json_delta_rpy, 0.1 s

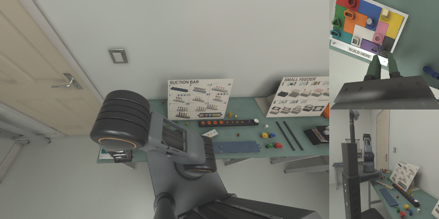R 241 299 78, 38 10 -92, 26 -97 1, 21. Base. Camera 9 146 785, 52 -16 -84, -30 -95 0

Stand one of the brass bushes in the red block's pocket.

{"base": {"forward": -16.4, "left": -0.1, "turn_left": 0.6}}
